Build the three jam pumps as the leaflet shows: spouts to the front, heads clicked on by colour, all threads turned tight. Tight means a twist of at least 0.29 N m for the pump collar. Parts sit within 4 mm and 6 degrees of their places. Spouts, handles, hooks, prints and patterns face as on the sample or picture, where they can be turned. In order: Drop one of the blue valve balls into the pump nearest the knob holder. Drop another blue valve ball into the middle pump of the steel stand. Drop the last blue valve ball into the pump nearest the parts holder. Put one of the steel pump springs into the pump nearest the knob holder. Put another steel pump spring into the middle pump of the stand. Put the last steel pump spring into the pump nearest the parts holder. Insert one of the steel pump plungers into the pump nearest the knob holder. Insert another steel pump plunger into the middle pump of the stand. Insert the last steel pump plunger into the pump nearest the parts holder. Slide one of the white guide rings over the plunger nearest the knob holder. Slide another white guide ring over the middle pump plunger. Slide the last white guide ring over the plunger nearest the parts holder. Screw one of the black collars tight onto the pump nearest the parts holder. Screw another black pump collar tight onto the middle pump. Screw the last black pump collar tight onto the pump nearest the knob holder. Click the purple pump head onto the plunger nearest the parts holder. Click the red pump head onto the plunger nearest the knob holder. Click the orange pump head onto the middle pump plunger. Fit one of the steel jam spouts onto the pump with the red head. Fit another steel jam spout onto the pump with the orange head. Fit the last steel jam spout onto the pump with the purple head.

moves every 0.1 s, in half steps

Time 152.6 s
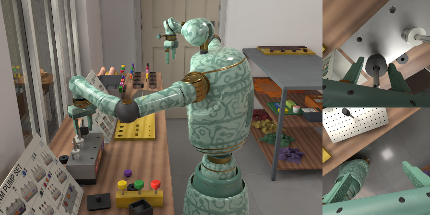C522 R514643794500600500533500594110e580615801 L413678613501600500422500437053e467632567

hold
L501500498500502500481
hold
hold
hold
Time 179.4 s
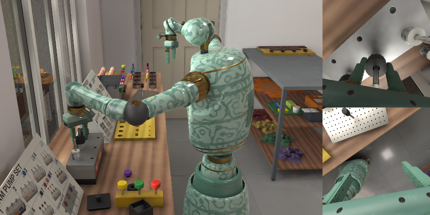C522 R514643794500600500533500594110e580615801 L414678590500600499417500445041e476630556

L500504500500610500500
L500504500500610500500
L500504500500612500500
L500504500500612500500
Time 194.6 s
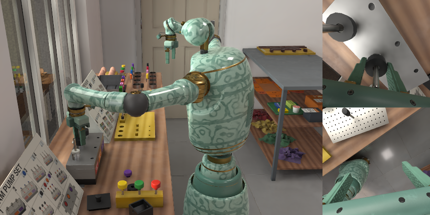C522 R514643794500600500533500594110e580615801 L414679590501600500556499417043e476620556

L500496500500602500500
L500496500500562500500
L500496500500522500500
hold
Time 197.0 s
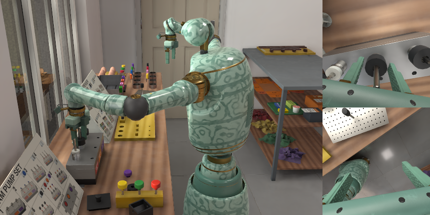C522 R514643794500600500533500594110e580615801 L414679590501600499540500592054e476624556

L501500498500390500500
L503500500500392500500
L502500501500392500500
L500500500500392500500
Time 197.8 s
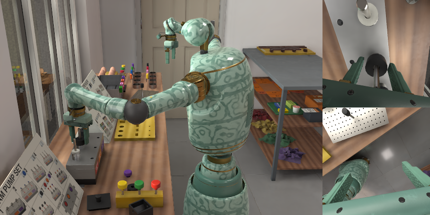C522 R514643794500600500533500594110e580615801 L414679590501600500404501527054e476628556

L500500500500454500500
L500500500
hold
hold
L501498498500500500480
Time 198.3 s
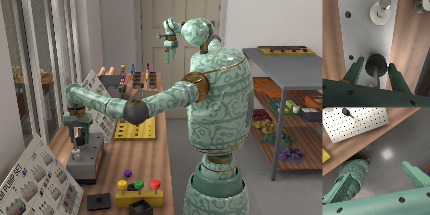C522 R514643794500600500533500594110e580615801 L414679590501600500401501514054e476629556

hold
hold
hold
L502500501500506500500
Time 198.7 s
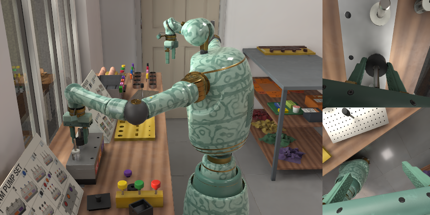C522 R514643794500600500533500594110e580615801 L414679590500600500401501514041e476629556

L502500501500534500500
L500500500500566500500
L500500500500590500500
L501500498500602500500
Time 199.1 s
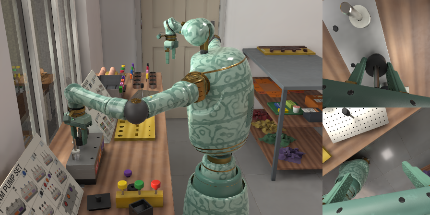C522 R514643794500600500533500594110e580615801 L414679590501600500417501556041e476628556

L500498500500606500500
L500498500500608500500
L500498500500610500500
L500498500500610500500
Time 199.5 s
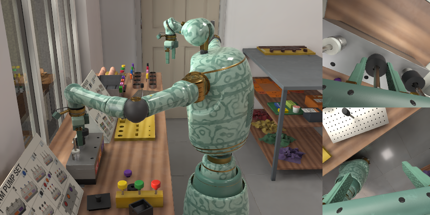C522 R514643794500600500533500594110e580615801 L414679590501600500485501599041e476626556

L500498500500608500500e504486498
L500498500500608500500
L500498500500610500500
L500498500500610500500
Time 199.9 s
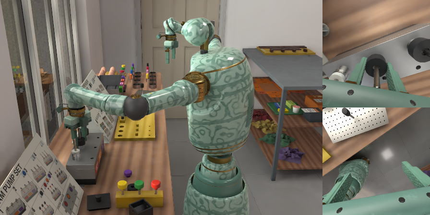C522 R514643794500600500533499594110e580615801 L414679590501600499555500584041e476624556

L500498500500608500500
L500498500500608500500
L500498500500610500500
L500498500500610500500
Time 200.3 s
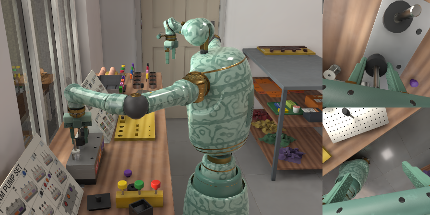C522 R514643794500600500533500594110e580615801 L414680590501600499600499505041e476622556

L500498500500608500500
L500498500500610500500
L500498500500606500500
L500498500501588498500
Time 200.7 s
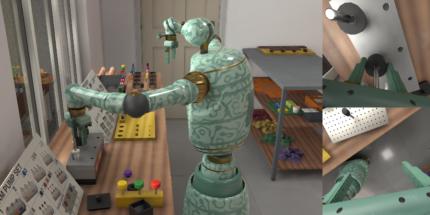C522 R514643794500600500533500594110e580615801 L414680590500600499576499435043e476621556

L500498500500556500500
L502498501
hold
hold
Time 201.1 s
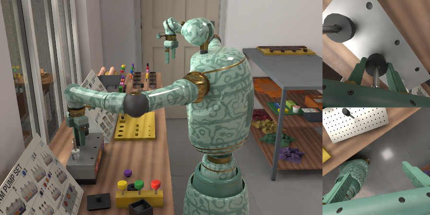C522 R514643794500600500533499594110e580615801 L413680590500600499561499421042e476621556

L502498501500508500515
hold
hold
hold
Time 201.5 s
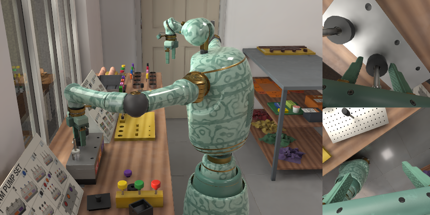C522 R514643795500600500533500594110e580615801 L413679590500600499559499419057e476621556

L501490498
L503476500
L503452500
L504428498500496500500
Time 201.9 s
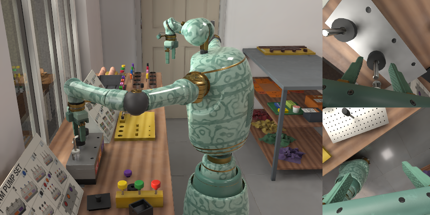C522 R514643794500600500533500594110e580615801 L414672590500600499559499419057e477619556

L510422493500488500500
L522434484500484500500
L537454470501480498500
L555472456501476498500
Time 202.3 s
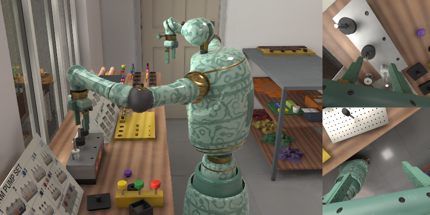C522 R514643795500600500533500594110e580615801 L420659585500600500569500428057e481615552

L568492446500472500500
L578510438498470499500
L581526435498468499500
L579536437500468500500
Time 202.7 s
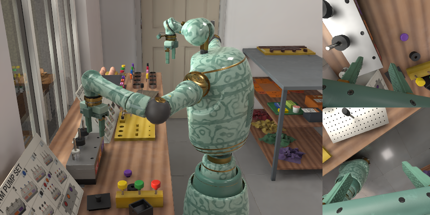C522 R514643794500600500533500594110e580615801 L437662572500600500584500446057e496621541

L578542438501468498500
L575548439500468497500e586548474
L574552440498468499500
L572556444500468500500
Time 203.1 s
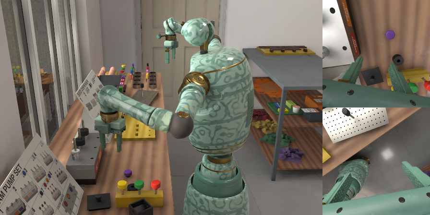C522 R514643794500600500533500594110e580615801 L453673559500600500595500468057e516632534

L569558444501468498500
L568562446500468497500e586540499
L564568451498468499500e580546507
L555572456500470500500e573534509
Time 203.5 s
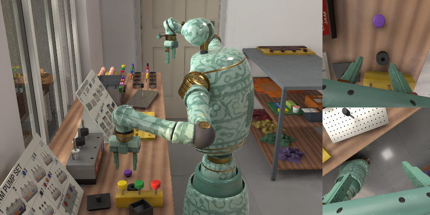C522 R514643794500600500533500594110e580615801 L468688548500600500600500492057e535641533

L542564467500474500500e556520509
L524548481498482499500e528512506
L510530493498490499500
L504512498500496500500
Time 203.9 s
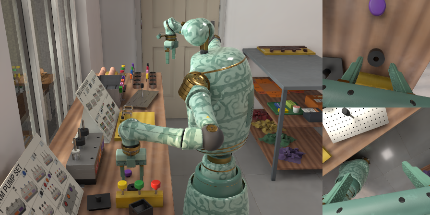C522 R514643794500600500533500594110e580615801 L472697544501600500600499504057e543644535

hold
L500498500
hold
L500504500
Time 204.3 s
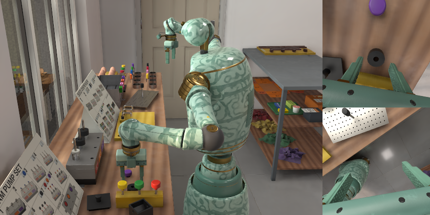C522 R514643794500600500533500594110e580615801 L472697544501600500600499504057e543645535

L500514500
L500526500e496496499
L500534500e496496499
L500534500
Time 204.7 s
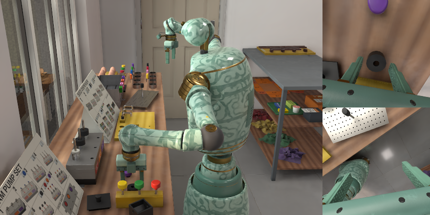C522 R514643794500600500533500594110e580615801 L472703544501600500600499504057e543644535

L500528500
L502518501e501494498
Le501494498
L500500500
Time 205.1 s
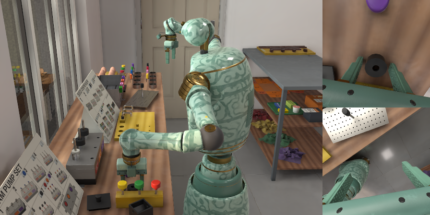C522 R514643794500600500533500594110e580615801 L472707544501600500600499504057e543644534

L500500500500500500460
L500500500500500500460
L500498500500500500460
L500498500500500500490
L501500498500500500490
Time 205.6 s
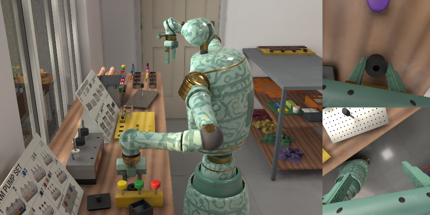C522 R514643794500600500533500594110e580615801 L472707544501600500600499504041e543644534

L501500498500500500490
hold
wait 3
L500482500500496500500
L499462502500490500500
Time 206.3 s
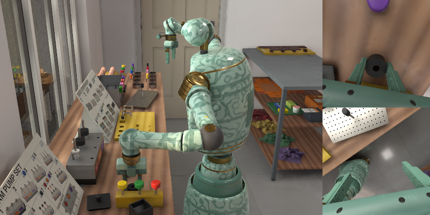C522 R514643794500600500533500594110e580615801 L472705544501600500600499506041e543644534

L492440504500478500500e492490497
L482424507500468500500
L472418511500464500500
L464420515500464500500e453480493
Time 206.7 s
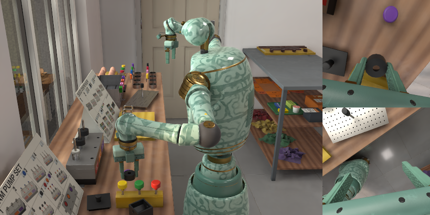C522 R514643794500600501533499594110e580615801 L468690546500600500596500527041e539640533

L454424518500464500500
L447430521500464500500
L442436524500464500500
L437440525500464500500
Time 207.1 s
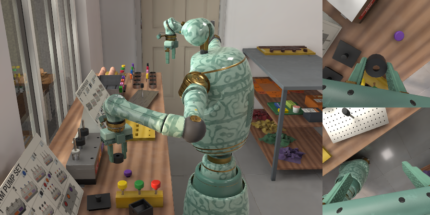C522 R514643794500600500533500594110e580615801 L457674550501600500585500553041e525634532

L434446525500464500500
L431450529500464500500
L429454529499464502500
L427458531499464502500
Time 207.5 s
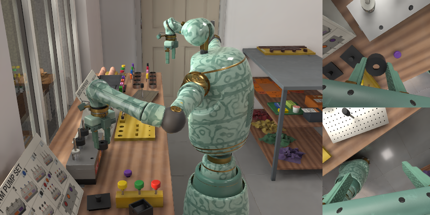C522 R514643794500600500533499594110e580615801 L443664555501600500569499572041e507626536

L425464531499464502500
L422470532499464502500
L419478532499466502500e429462542
L422488532499466502500e435466544
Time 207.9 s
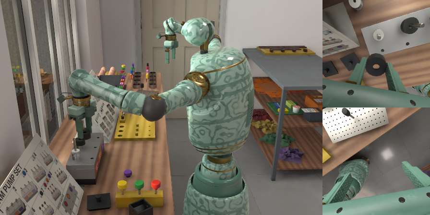C522 R514643795500600501533499594110e580615801 L424656563501600499544500590041e490618544

L440498523500474503500e450480537
L459504515500476503500e467494525
L481502506500444500500e485498514
L496500502500410500500
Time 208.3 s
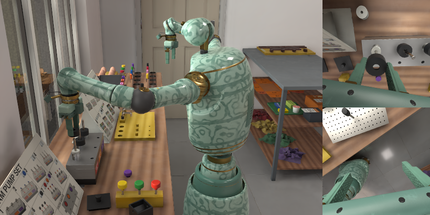C522 R514643794500600500533500594110e580615801 L414657567501600499514500599041e482615551

R503498500 L501498498499396502500
L501500498500392500500
L501500498500392500500
L501500498500392500500
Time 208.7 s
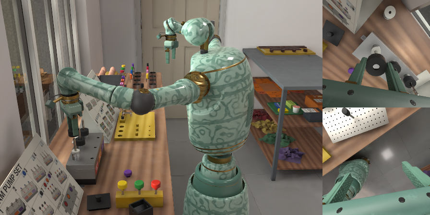C522 R514643794500600500533500594110e580615801 L414656567501600500446501584041e482617551

L503500500500392500500
L502500501500390500500
L500500500500390500500
L500498500500392500500
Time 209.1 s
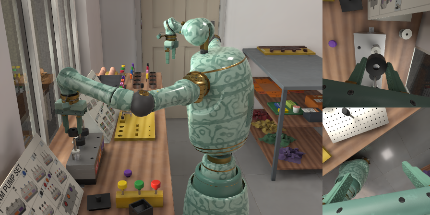C522 R514643794500600500533500594110e580615801 L414657567501600499400501506041e482619551

L503498500500392500500
L503500500500392500500
L500500500500390500500
L500498500501390498500
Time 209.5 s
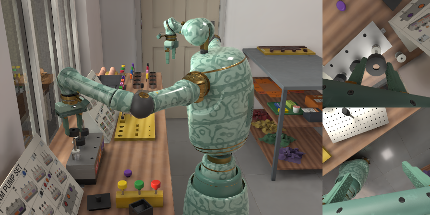C522 R514643794500600500533500594110e580615801 L414657567500600499428500430041e481620551

L502498501501392498500
L502500501500400500500
L500500500500438500500
L501498498500478500500
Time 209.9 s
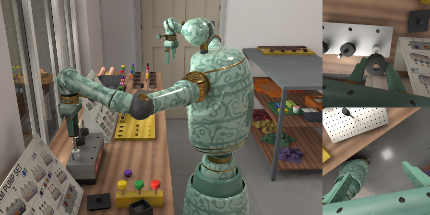C522 R514643794500600500533500594110e580615801 L414656567501600500489500401041e481622551

hold
hold
L500512500
L500526500e506504495
